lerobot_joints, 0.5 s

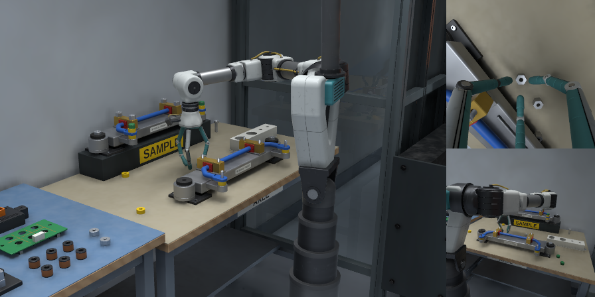R joints 86 44 -90 96 -95 86 -53, 521 -149 876, 0 0 -100, 27 -96 0, 36, tips 0 -25 199, 21 12 200, -21 12 199. Torso joints 342. Base. Camera -466 1726 1648, 40 -86 -32, -91 -42 0
{"j1.pos": 86.2, "j2.pos": 44.3, "j3.pos": -90.2, "j4.pos": 96.5, "j5.pos": -95.1, "j6.pos": 86.1, "j7.pos": -53.2, "grip.pos": 21, "thumb_x.pos": 0.0, "thumb_y.pos": -24.5, "thumb_z.pos": 199.4, "index_x.pos": 21.0, "index_y.pos": 12.2, "index_z.pos": 199.6, "middle_x.pos": -21.5, "middle_y.pos": 11.8, "middle_z.pos": 199.0, "t1.pos": 342.1, "forward.pos": 0.0, "left.pos": 0.0, "turn_left.pos": 0.0}

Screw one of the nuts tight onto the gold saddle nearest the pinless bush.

{"j1.pos": 85.0, "j2.pos": 44.1, "j3.pos": -90.9, "j4.pos": 96.2, "j5.pos": -96.4, "j6.pos": 84.6, "j7.pos": -52.9, "grip.pos": 21, "thumb_x.pos": 0.0, "thumb_y.pos": -24.5, "thumb_z.pos": 199.5, "index_x.pos": 21.0, "index_y.pos": 12.2, "index_z.pos": 199.7, "middle_x.pos": -21.8, "middle_y.pos": 12.4, "middle_z.pos": 199.5, "t1.pos": 342.1, "forward.pos": 0.1, "left.pos": 0.0, "turn_left.pos": 0.0}
